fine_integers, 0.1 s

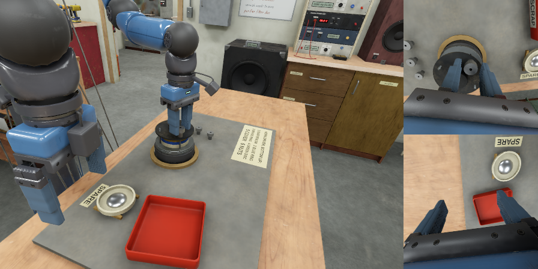R 438 -465 1029, 0 0 -100, 0 100 0, 94. L 519 -163 986, 0 0 -100, -48 -88 0, 36. Base. Camera 655 -673 1287, -12 84 -52, 98 18 7
43849,-46465,102870,-1,31392,-35,9400,51924,-16299,98594,30415,-7844,38,3588,0,0,0

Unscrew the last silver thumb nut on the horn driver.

43837,-46470,102866,-1,31390,-33,9400,51929,-16312,98615,30405,-7869,45,339,-6,4,2
